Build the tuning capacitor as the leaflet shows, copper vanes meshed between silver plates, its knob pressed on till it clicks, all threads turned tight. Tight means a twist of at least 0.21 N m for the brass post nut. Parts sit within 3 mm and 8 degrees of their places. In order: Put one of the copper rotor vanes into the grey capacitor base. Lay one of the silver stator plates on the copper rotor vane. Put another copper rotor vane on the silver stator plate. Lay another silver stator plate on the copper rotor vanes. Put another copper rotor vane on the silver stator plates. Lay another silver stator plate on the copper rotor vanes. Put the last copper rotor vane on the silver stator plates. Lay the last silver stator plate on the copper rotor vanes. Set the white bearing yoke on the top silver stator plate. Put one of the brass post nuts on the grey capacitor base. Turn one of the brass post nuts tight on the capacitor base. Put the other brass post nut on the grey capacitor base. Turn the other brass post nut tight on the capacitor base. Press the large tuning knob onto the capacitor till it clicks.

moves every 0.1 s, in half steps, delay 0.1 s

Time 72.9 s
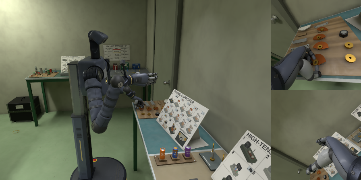C518 R517564520532504595595501467096t515488623i521606624m504606625r487607622l472604602e446636492 L510676641512596474413498452011t517473607i518437608m506456574r491460566l479461559e429643701

Lt500497500i500501500r499500499
Lt500495499i500503499m500500497r500500497l500500498
Lt500493498i500505498r500500497l501500497
Lt500495498m500500497r500500497
L502498500t500494498i501506498m500500497r500500497l501499498
L502492500m500500497r500500497l501499498
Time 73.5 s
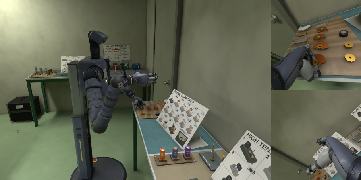C518 R517563520532504595595501467096t515488623i521606624m504606625r487607622l472604602e446636492 L510677641512596474412497452009t517471607i518439607m506456571r490460563l479461557e429643701

L502484500m500500497r500500497l500500498
L500476500t500497498i501505498m500500497r500500497l500500498
L498472500t500499499i501503499m500500497l500500498e512496506
L500474500i501504498m500499498r500499499l500499499
L500482500t500499498r499498500
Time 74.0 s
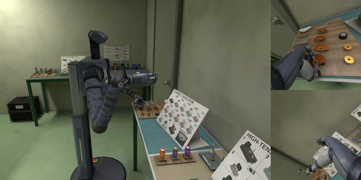C518 R517564520532504595595501467096t515488623i521606624m504606625r487607622l472604602e446636492 L510672641512596474412497452008t517470607i518438608m507456566r490460559l479460553e430643701

L500494500t500498498i501505497r499498500
Lt500497498i501506497r500499499
Lm500500499r500499498l500499499
L500496500t500496498m500500498
L504474500502500498500r500499498l500499499
